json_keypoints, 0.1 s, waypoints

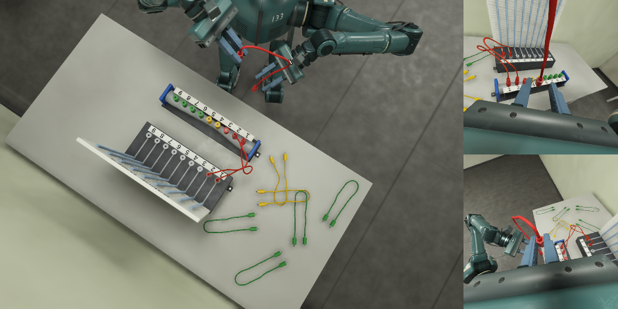R 429 -40 535, 39 69 -61, 87 -49 0, 13. L 398 36 311, 50 -74 -45, -80 -60 8, 34. Base. Camera 759 -8 1187, -13 -2 -99, -14 99 0
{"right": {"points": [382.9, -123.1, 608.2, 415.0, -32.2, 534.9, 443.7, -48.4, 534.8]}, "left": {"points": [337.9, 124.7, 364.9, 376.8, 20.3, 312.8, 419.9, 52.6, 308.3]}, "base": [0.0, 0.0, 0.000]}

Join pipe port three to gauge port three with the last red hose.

{"right": {"points": [382.1, -122.2, 608.8, 420.6, -35.4, 534.8, 438.0, -45.2, 535.0]}, "left": {"points": [344.2, 117.7, 359.0, 382.9, 13.5, 306.3, 426.1, 45.8, 301.9]}, "base": [0.1, 0.1, 0.000]}
